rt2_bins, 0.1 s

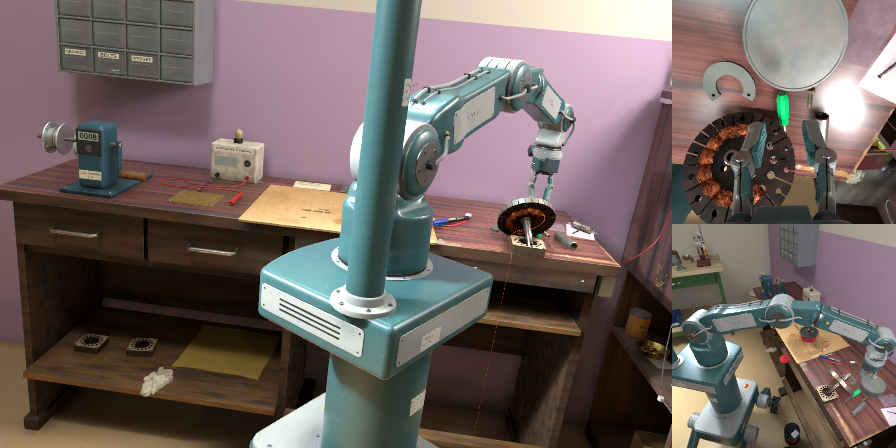R 35 -702 99, 1 0 -100, -69 -72 0, 30. Base. Camera -470 740 435, 60 -74 -31, -76 -65 9

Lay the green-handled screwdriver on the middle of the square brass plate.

0 125 129 121 128 128 128 145 128 128 128
